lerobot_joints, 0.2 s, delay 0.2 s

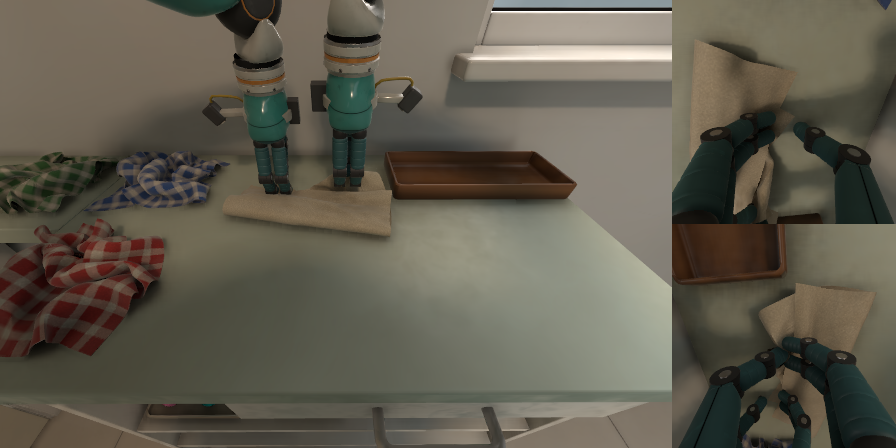R joints 85 26 -80 71 78 -75 -115, 530 -18 845, 12 0 -99, -99 1 -12, 0, tips 0 -4 141, 12 6 144, -12 6 144. L joints 87 32 -91 68 -93 66 56, 559 91 819, 11 0 -99, 99 2 11, 19, tips 0 19 145, 12 -17 146, -12 -17 146. Torso joints 486. Base. Head 0 42. Camera 191 0 1049, 74 0 -67, 0 -100 0
{"right_j1.pos": 85.3, "right_j2.pos": 25.6, "right_j3.pos": -80.4, "right_j4.pos": 70.7, "right_j5.pos": 78.3, "right_j6.pos": -75.4, "right_j7.pos": -115.3, "right_grip.pos": 0, "right_thumb_x.pos": 0.0, "right_thumb_y.pos": -4.5, "right_thumb_z.pos": 141.4, "right_index_x.pos": 11.5, "right_index_y.pos": 5.9, "right_index_z.pos": 144.2, "right_middle_x.pos": -11.5, "right_middle_y.pos": 6.4, "right_middle_z.pos": 144.4, "left_j1.pos": 86.7, "left_j2.pos": 32.2, "left_j3.pos": -90.6, "left_j4.pos": 67.7, "left_j5.pos": -93.4, "left_j6.pos": 65.7, "left_j7.pos": 56.2, "left_grip.pos": 15, "left_thumb_x.pos": 0.0, "left_thumb_y.pos": 19.1, "left_thumb_z.pos": 145.2, "left_index_x.pos": 11.5, "left_index_y.pos": -17.0, "left_index_z.pos": 146.2, "left_middle_x.pos": -11.5, "left_middle_y.pos": -17.3, "left_middle_z.pos": 146.3, "t1.pos": 485.8, "forward.pos": 0.0, "left.pos": 0.0, "turn_left.pos": 0.0, "pan.pos": -0.1, "tilt.pos": 42.0}

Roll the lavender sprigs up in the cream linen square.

{"right_j1.pos": 85.1, "right_j2.pos": 23.8, "right_j3.pos": -79.9, "right_j4.pos": 65.6, "right_j5.pos": 79.8, "right_j6.pos": -75.7, "right_j7.pos": -119.1, "right_grip.pos": 0, "right_thumb_x.pos": 0.0, "right_thumb_y.pos": 11.5, "right_thumb_z.pos": 132.1, "right_index_x.pos": 11.5, "right_index_y.pos": -7.1, "right_index_z.pos": 137.6, "right_middle_x.pos": -11.5, "right_middle_y.pos": -8.4, "right_middle_z.pos": 137.2, "left_j1.pos": 86.2, "left_j2.pos": 32.6, "left_j3.pos": -90.3, "left_j4.pos": 65.7, "left_j5.pos": -93.0, "left_j6.pos": 65.4, "left_j7.pos": 53.7, "left_grip.pos": 17, "left_thumb_x.pos": 0.0, "left_thumb_y.pos": 19.0, "left_thumb_z.pos": 145.0, "left_index_x.pos": 11.5, "left_index_y.pos": -20.0, "left_index_z.pos": 147.2, "left_middle_x.pos": -11.5, "left_middle_y.pos": -19.3, "left_middle_z.pos": 147.3, "t1.pos": 485.5, "forward.pos": 0.0, "left.pos": 0.0, "turn_left.pos": 0.0, "pan.pos": -0.1, "tilt.pos": 42.0}
